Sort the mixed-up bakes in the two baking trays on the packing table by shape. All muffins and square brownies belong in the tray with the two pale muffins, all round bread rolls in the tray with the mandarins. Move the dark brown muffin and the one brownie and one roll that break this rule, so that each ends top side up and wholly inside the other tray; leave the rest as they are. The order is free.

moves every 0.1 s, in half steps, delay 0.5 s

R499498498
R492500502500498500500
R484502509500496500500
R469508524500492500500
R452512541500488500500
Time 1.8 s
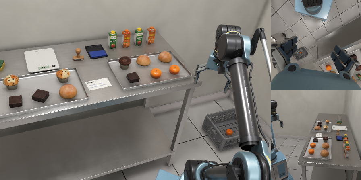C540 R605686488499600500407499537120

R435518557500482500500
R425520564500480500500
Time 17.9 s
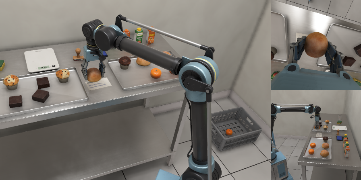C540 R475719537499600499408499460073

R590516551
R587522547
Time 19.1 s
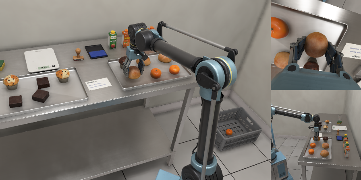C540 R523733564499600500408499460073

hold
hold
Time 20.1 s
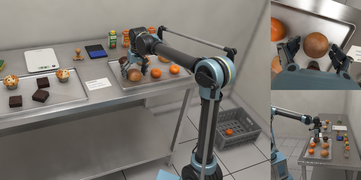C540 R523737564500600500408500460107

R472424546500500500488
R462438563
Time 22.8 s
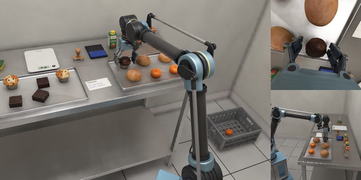C540 R510733587500600500408500460064

R499482498
R499470496
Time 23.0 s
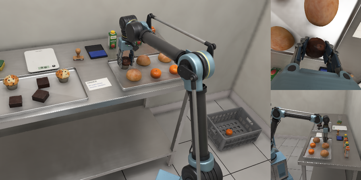C540 R510733587500600500408500460056

R499460496
R499456498
R499462498
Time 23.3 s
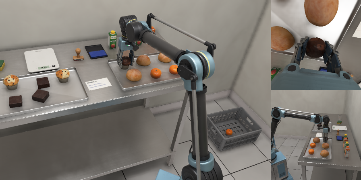C540 R510733587500600500408500460056

R499472498
hold
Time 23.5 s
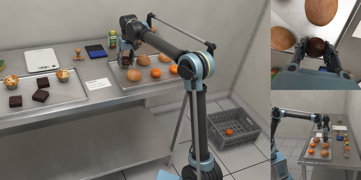C540 R510730587500600500408500460056

R498494499
hold
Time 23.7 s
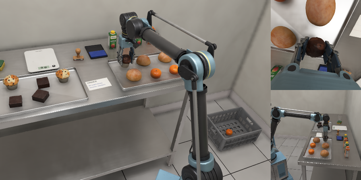C540 R510726587500600500408500460056

hold
R493490492
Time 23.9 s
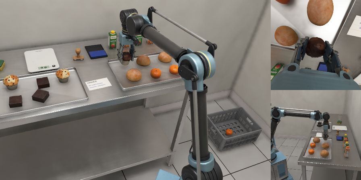C540 R510723587500600500408500460056

R484482482
R465478465
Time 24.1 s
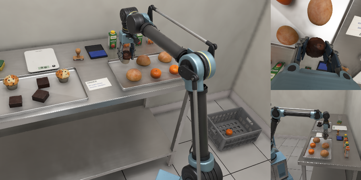C540 R510722587500600500408500460056

R447478449
R430480433
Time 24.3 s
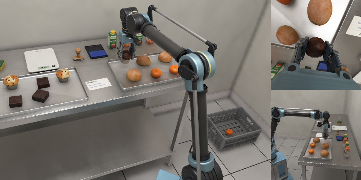C540 R510722587500600500408500460056

R422484425
R419488422
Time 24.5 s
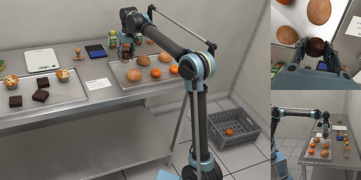C540 R508720585500600500408500460056

R419490422
R418492420
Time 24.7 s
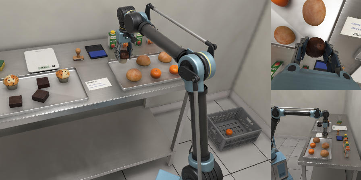C540 R503718580500600500408500460056

R418496420
R418500420
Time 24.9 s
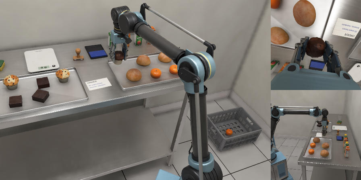C540 R493716571500600500408500460056

R417502422
R419506422
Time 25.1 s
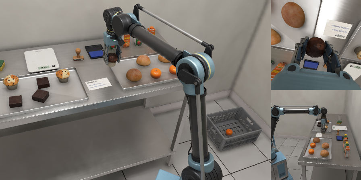C540 R487716565500600501408501460056

R419510422
R419514424
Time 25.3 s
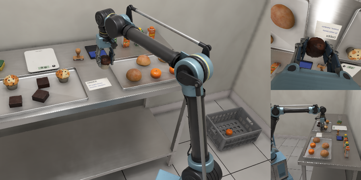C540 R476715554501600501408501460056

R422520427
R430526433
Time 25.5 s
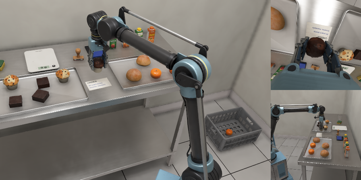C540 R469716548501600501408501460056

R439530441
R451534454
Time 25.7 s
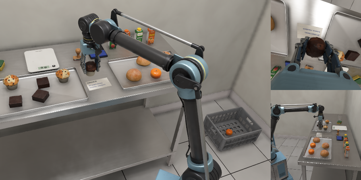C540 R459717537501600501408501460056

R462538463
R477538478
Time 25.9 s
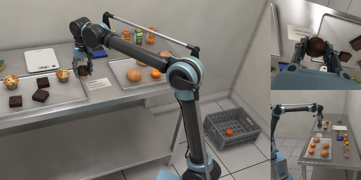C540 R452719532501600501408501460056

R488534487
R496524495
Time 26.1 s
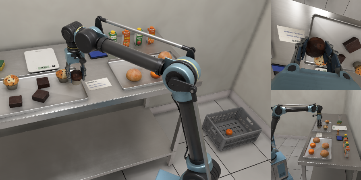C540 R444723524501600500408501460056

R499514496
hold
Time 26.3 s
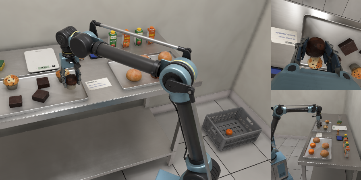C540 R442727522501600500408501460056

R500500500500500500531
hold
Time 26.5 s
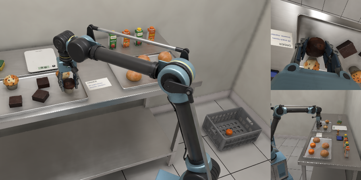C540 R440731520500600500408500460056

hold
hold
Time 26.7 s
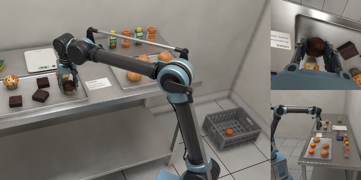C540 R440733520500600500408500460056

hold
hold
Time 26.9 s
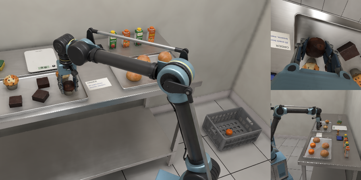C540 R440733520500600500408500460057

R497488497
R499474496
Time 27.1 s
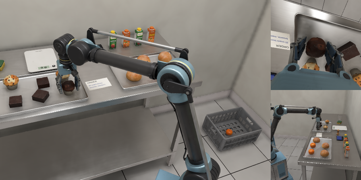C540 R440733520500600500408500460087

R499450498
R499430498
R499412498
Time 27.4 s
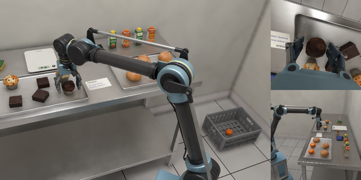C540 R440733520500600500408500460087

R499404498500500500533
R499408498
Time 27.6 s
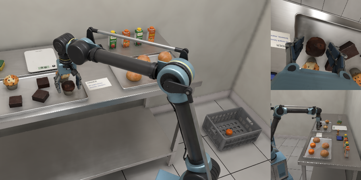C540 R440730520500600500408500460087

R499422496
R499446496
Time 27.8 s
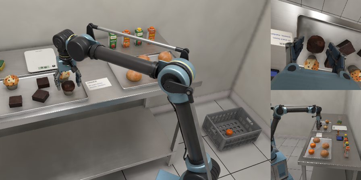C540 R440723520500600500408500460087

R499468498
R499486498
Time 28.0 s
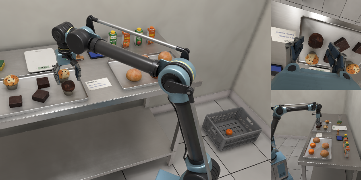C540 R440710520500600500408500460095

hold
hold
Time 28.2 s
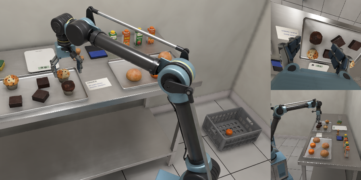C540 R440704520500600500408500460120

hold
hold
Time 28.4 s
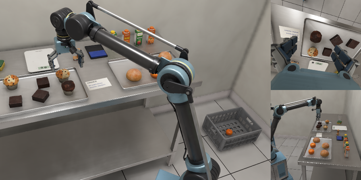C540 R440701520500600500408500460120

hold
hold
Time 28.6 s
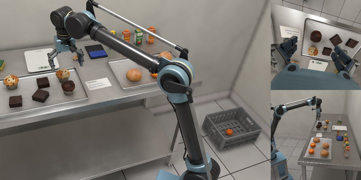C540 R440700520500600500408500460120

hold
hold
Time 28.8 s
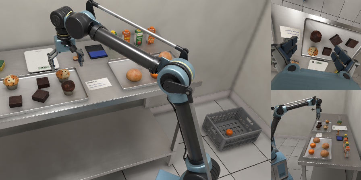C540 R440700520500600500408500460120

hold
hold
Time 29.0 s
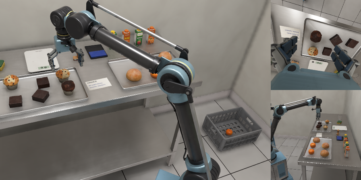C540 R440700520500600500408500460120

hold
hold
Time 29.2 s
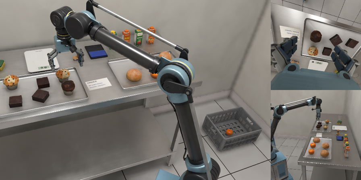C540 R440700520500600500408500460120

hold
hold
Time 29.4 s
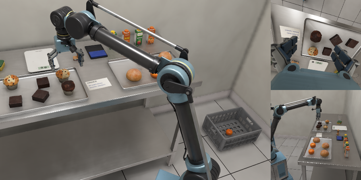C540 R440700520500600500408500460120

done
